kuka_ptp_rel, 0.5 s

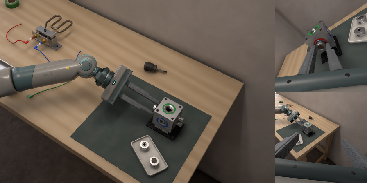R joints -14 58 63 111 -71 87 -25, 440 -563 334, 73 54 -43, 57 -82 -6, 128. L joints 52 12 -60 70 -73 43 -93, 697 -168 64, 10 -94 -32, -88 6 -46, 29. Torso joints 725. Camera 125 -377 906, 56 26 -78, 48 -87 5

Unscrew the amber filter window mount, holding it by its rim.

R: PTP_REL {A1 0.00, A2 0.00, A3 0.07, A4 0.25, A5 0.01, A6 -0.02, A7 0.19}
L: PTP_REL {A1 7.28, A2 -9.27, A3 -0.77, A4 -26.94, A5 14.71, A6 23.48, A7 22.08}
L: GRIP(0.0)
